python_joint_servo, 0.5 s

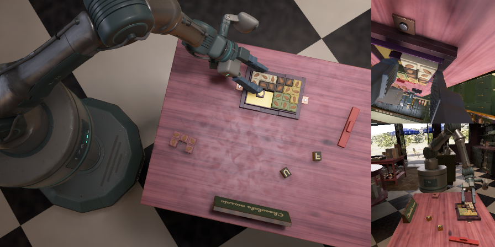R joints -42 54 104 56 -37 -24, 620 367 42, 79 4 -62, -6 100 -1, 53. Torso joints 249. Base. Camera 513 -49 1272, -5 16 -99, 96 28 -1
arm.servo_j([-0.736, 0.948, 1.811, 0.978, -0.648, -0.414])
arm.gripper.move(0.053)
torso.move(0.249)
base.move(0.000, 0.000, 0.000)

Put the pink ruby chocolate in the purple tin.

arm.servo_j([-0.737, 0.918, 1.824, 0.994, -0.637, -0.437])
